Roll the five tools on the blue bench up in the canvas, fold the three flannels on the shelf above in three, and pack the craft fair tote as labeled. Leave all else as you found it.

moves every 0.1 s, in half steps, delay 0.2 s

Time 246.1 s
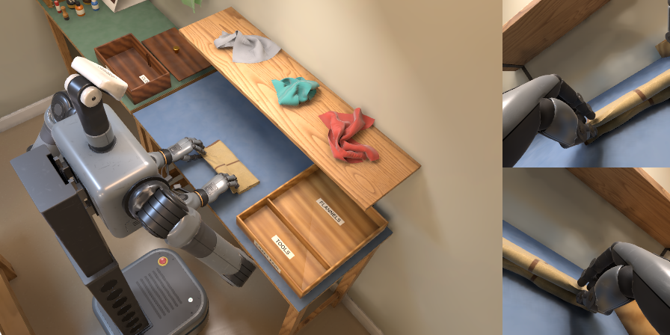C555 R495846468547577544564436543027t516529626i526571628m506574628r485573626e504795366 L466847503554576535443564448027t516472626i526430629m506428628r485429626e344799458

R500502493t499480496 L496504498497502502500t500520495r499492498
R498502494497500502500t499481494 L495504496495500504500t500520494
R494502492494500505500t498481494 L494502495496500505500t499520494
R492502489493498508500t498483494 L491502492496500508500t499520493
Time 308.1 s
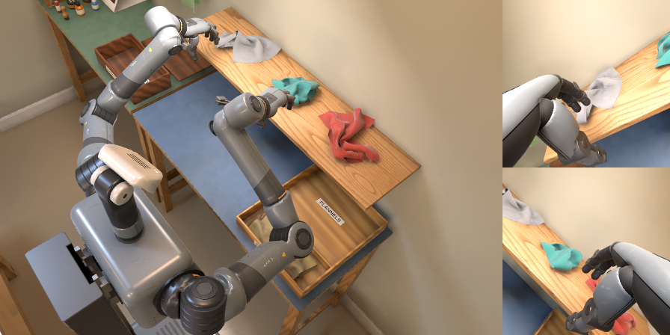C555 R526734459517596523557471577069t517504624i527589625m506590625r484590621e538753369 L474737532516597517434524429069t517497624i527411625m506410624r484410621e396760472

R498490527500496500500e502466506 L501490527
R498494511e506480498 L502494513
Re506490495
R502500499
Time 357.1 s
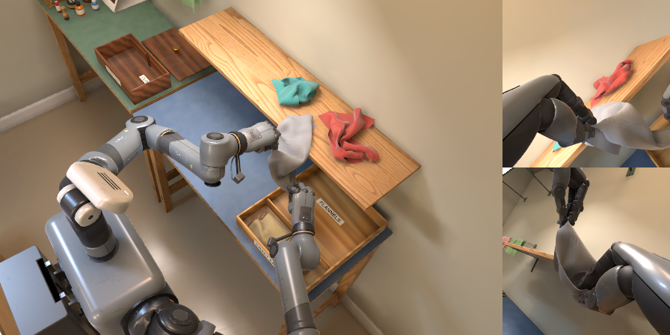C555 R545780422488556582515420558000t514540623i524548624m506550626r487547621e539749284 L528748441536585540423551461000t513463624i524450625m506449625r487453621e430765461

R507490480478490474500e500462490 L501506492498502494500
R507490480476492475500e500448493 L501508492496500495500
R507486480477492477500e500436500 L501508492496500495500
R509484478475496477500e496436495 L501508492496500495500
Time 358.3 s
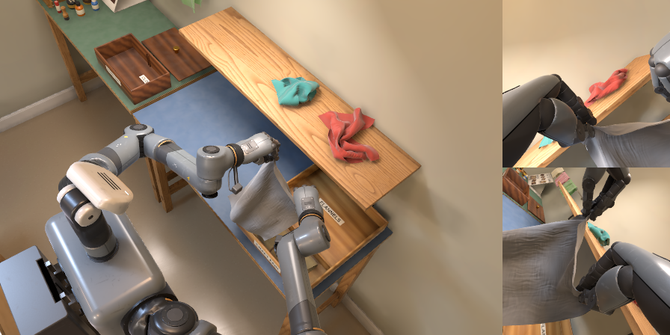C555 R552773406525588540488462592000t514541623i524548624m506551626r487547621e536731276 L529754435547582533430557457000t513463624i524450625m506449625r487453621e427772458

R509480473507532492500 L502512486497502492500
R509480476512532496500 L502512489497500492500
R507482480516530501500 L503510490495500494500
R507484482518530504500 L501508492495500494500
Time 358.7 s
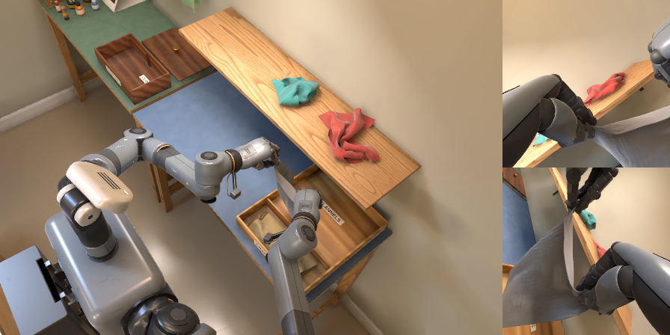C555 R555769401538586535505461592000t514541623i524548624m506550626r487547621e535734272 L529756432552580531433560456000t513463624i524450625m506449625r487453621e426775457

R506486485520528507500 L500508493496500495500
R505486486522526509500 L500508493498500494500
R505486486523524510500 L501506492
R503488488522524513500e494520492 L502506493498500497500
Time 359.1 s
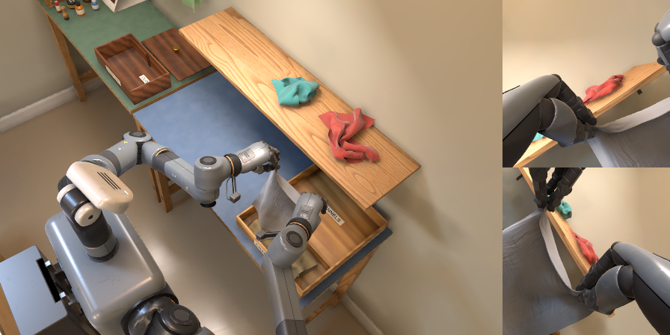C555 R556765397543582538526449582000t515541623i524549624m506550626r487547621e533739269 L530758431555578529436562454000t513463624i524450625m506449625r487453621e425777456

R504490489522522513500e495514494 L501506494498500497500
R506490491524522515500 L499506496498500497500
R503492490522520516500 L499504496498500497500
R501492492521518514500 L502504496498500497500
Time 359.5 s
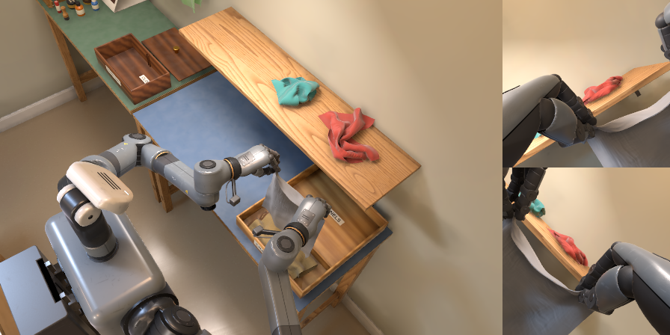C555 R557763395542579544544440567000t515541623i524549624m506549626r487547621e531743267 L530760429557577528438563454000t513463624i524450625m506449625r487453621e424779455

R501494494517514512500 L502504496
R502494496513512510500 L500502497500500497500
R500496497509508506500
R500498497505504504500
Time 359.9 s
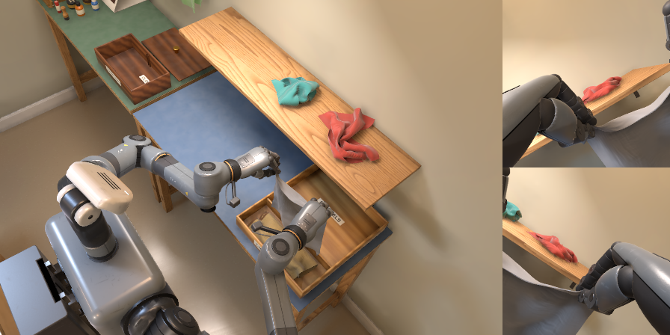C555 R558761393540577550559437550000t515540623i524549624m506549626r487547621e530749267 L530760428559576527439564453000t513463624i524450625m506449625r487453621e424780454

hold
L499500498
hold
hold
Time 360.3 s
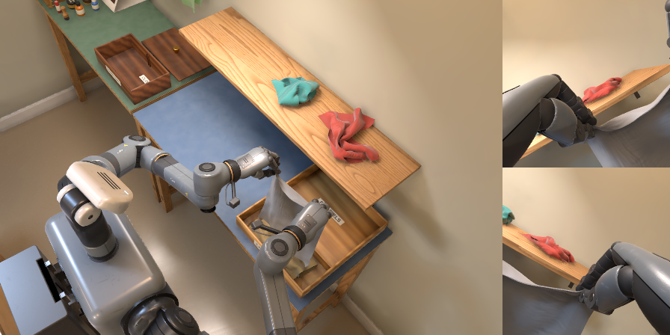C555 R558760393539576552560436548000t515540623i524549624m506549626r487547621e530749266 L530760428559576527439564453000t513463624i524450625m506449625r487453621e423780454

hold
hold
hold
hold
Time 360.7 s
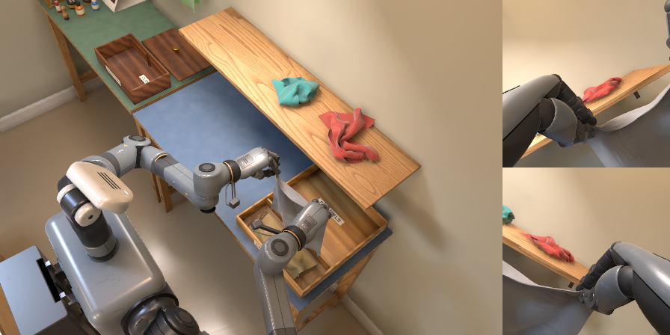C555 R558760393539576552560436548000t515540623i524549624m506549626r487547621e530749267 L530761428559576527439564453000t513463624i524450625m506449625r487453621e424780454

hold
hold
hold
hold
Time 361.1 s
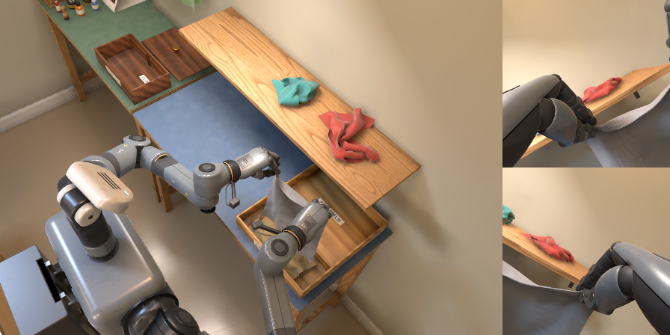C555 R558760393539576551560436548000t515540623i524549624m506549626r487547621e530749267 L530761428559576527439564453000t513463624i524450625m506449625r487453621e424780454

hold
hold
hold
hold
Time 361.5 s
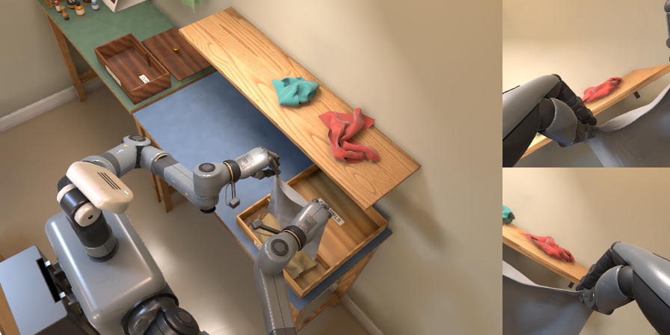C555 R558760393539576551560436548000t515540623i524549624m506549626r487547621e530749267 L530760428559576527439564453000t513463624i524450625m506449625r487453621e424780454

hold
hold
hold
hold
